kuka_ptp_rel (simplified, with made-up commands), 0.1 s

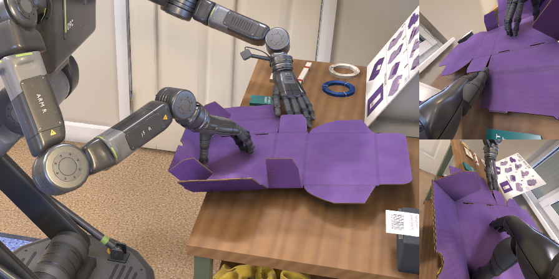R joints 30 26 -53 109 22 -59 10, 455 -17 778, 21 1 -98, 66 74 15, 96, tips 15 -11 123, 21 106 124, 3 109 124, -12 107 122, -28 103 103. L joints 49 41 -55 60 104 -55 -64, 562 261 743, -1 -15 -99, -52 85 -13, 27, tips 55 -104 74, 26 -142 99, 4 -150 106, -18 -145 98, -40 -123 85. Torso joints 289. Base. Camera 705 -1428 1662, -17 85 -50, 98 21 2

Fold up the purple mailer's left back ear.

R: PTP_REL {A1 1.27, A2 -0.37, A3 0.06, A4 -1.33, A5 3.03, A6 -1.42, A7 -0.38}
R: GRIP(88.3)
L: PTP_REL {A1 -0.08, A2 0.21, A3 0.03, A4 0.37, A5 -0.04, A6 0.03, A7 0.21}
L: GRIP(25.7)
